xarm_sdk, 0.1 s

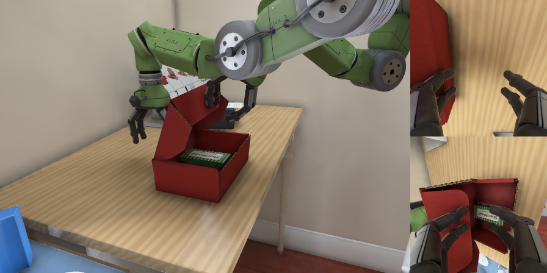R 397 -33 163, 51 0 -86, -86 0 -51, 39, tips 18 -27 146, 18 28 146, -18 27 147, -18 -28 146. L 579 -4 72, 0 0 -100, 100 1 0, 89, tips 19 53 146, 18 -52 147, -18 -52 147, -18 53 147. Base. Camera 154 637 357, 38 -86 -35, -92 -39 -3
right.set_servo_cartesian([396.8, -32.8, 163.0, -149.3, -0.1, -90.2])
right.set_gripper_position(261)
right.move_thumb(18.3, -27.2, 145.7)
right.move_index(18.4, 27.5, 146.4)
right.move_middle(-18.4, 27.4, 146.6)
right.move_ring(-18.4, -28.5, 145.9)
left.set_servo_cartesian([578.8, -3.9, 72.2, -179.9, -0.2, 90.4])
left.set_gripper_position(600)
left.move_thumb(18.5, 52.9, 146.4)
left.move_index(18.4, -52.1, 147.1)
left.move_middle(-18.4, -52.3, 146.9)
left.move_ring(-18.4, 52.9, 146.6)
base.move(0.0, 0.0, 0.0)

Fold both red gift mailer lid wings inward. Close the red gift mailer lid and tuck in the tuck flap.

right.set_servo_cartesian([388.1, -33.1, 142.8, -144.9, -0.1, -90.2])
right.set_gripper_position(140)
right.move_thumb(18.3, -20.5, 144.6)
right.move_index(18.4, 16.5, 143.4)
right.move_middle(-18.4, 16.5, 143.6)
right.move_ring(-18.4, -17.5, 143.9)
left.set_servo_cartesian([579.0, -4.1, 72.6, -180.1, -0.2, 90.4])
left.set_gripper_position(612)
left.move_thumb(18.5, 53.0, 146.3)
left.move_index(18.4, -53.7, 146.7)
left.move_middle(-18.4, -52.8, 146.9)
left.move_ring(-18.4, 53.2, 146.6)
base.move(0.2, 0.0, 0.0)
